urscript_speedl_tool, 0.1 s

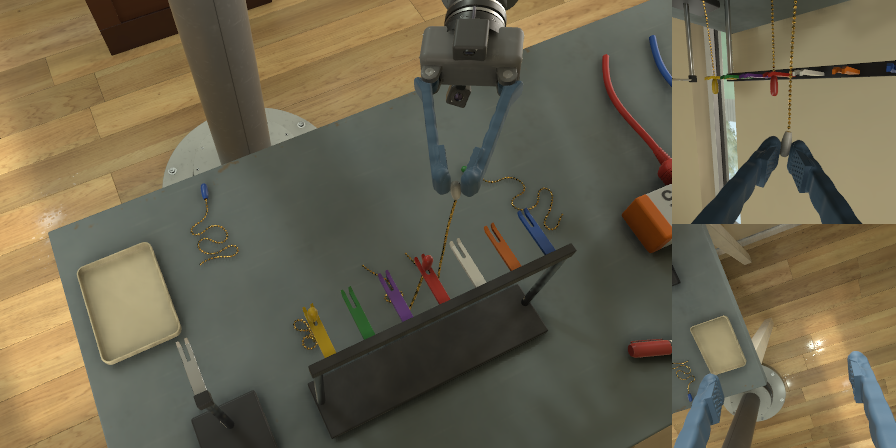R -430 445 185, 0 100 0, -96 0 -28, 124. L 112 482 296, -18 11 -98, 97 -17 -20, 9. Camera 732, 0 89 46, 100 0 0

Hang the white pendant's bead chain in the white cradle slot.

speedl(in_tool([0.000, 0.001, 0.000, 0.00, 0.00, 0.00]), a=5) # right
rq_move(0) # right
speedl(in_tool([0.098, -0.001, 0.004, -0.05, -0.12, -0.21]), a=5) # left
rq_move(238) # left
